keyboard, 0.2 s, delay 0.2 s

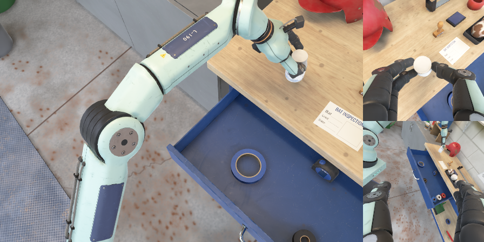R 136 601 -323, -2 58 81, 88 -37 29, 152, tips 0 -92 177, 15 90 178, -15 90 178. L 215 776 514, 59 80 10, 17 0 -98, 34, tips 0 29 177, 15 -30 178, -15 -26 178. Camera 1078, -11 91 41, 99 12 0

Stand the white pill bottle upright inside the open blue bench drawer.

L> a7 s3 e2 x15
